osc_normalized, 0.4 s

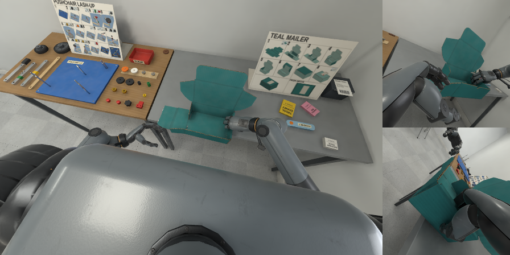R 427 -131 838, 35 10 -93, 3 99 12, 4, tips 16 36 122, 24 56 124, 6 57 124, -14 58 120. L 281 213 884, 0 -94 -35, -99 5 -13, 58, tips 17 -5 124, 26 -79 125, 6 -79 125, -16 -79 121. Base. Head 12 66. Camera 106 13 1455, 41 9 -91, 21 -98 0

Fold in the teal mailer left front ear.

[0.000, 0.000, 0.000, 0.000, 0.000, 0.000, 1.00, -0.001, -0.011, 0.006, 0.000, 0.000, 0.000, 0.000, 0.000, 0.000, 0.000, 0.000, 0.000, 0.078, -0.234, -0.165, -0.008, 0.012, 0.001, 0.05, 0.001, -0.029, 0.001, -0.002, -0.001, 0.000, 0.000, -0.006, 0.000, 0.000, 0.000, 0.000, 0.000, 0.000, 0.000, 0.000, 0.000]
